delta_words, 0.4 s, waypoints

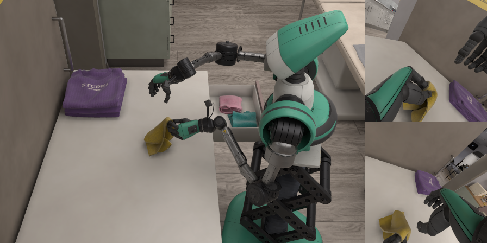R -88 1060 1334, -8 100 6, -82 -10 57, 50, tips 15 14 124, 21 79 125, 4 79 125, -13 80 121, -28 81 109. L -46 1184 1311, -71 30 64, 67 1 74, 0, tips 15 -38 125, 22 -51 126, 6 -49 125, -12 -47 121, -27 -49 109. Base. Camera 2139, 1 67 74, 100 -1 0

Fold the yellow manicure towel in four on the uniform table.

R right 1 up 3 away 3 tipnear 1 ccw 1 tipleft 1 close 1t500500500i500500500m500500500r500500500l500500500 L right 1 up 1 near 2 tipnear 3 cw 1t505457475i496526487m499512493r500500500l500499500 B500500500
